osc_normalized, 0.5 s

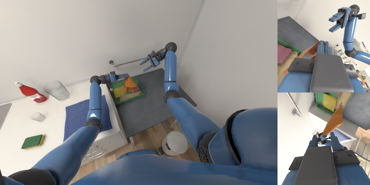R 681 -151 1155, 16 74 -65, -70 -37 -60, 45. L 662 -12 1108, 16 -99 -6, -79 -16 59, 6. Base. Head -10 52. Camera 104 -13 1596, 60 -11 -79, -17 -98 0

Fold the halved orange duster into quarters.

[-0.020, -0.020, -0.026, -0.070, -0.397, 0.275, 0.05, -0.005, 0.023, 0.021, 0.084, 0.411, 0.027, 1.00, 0.000, 0.000, 0.000, 0.000, 0.000]
